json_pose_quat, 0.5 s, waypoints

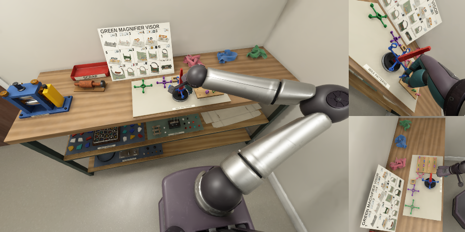R 527 -6 119, 11 -27 -96, 97 22 4, 0, tips 15 38 125, 17 49 125, 6 44 64, -10 43 57, -22 42 52. Base. Camera 13 143 642, 57 -8 -82, -13 -99 0
{"arm": {"position": [0.527, -0.006, 0.119], "rotation": [0.126, 0.619, 0.772, -0.072], "gripper": 0.000, "thumb": [0.015, 0.038, 0.125], "index": [0.017, 0.049, 0.125], "middle": [0.006, 0.044, 0.064], "ring": [-0.010, 0.043, 0.057], "little": [-0.022, 0.042, 0.052]}, "base": [0.000, 0.000, 0.000]}

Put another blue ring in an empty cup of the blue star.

{"arm": {"position": [0.534, 0.029, 0.118], "rotation": [0.125, 0.610, 0.780, -0.067], "thumb": [0.016, 0.050, 0.122], "index": [0.018, 0.040, 0.122], "middle": [0.006, 0.045, 0.063], "little": [-0.022, 0.042, 0.051]}}
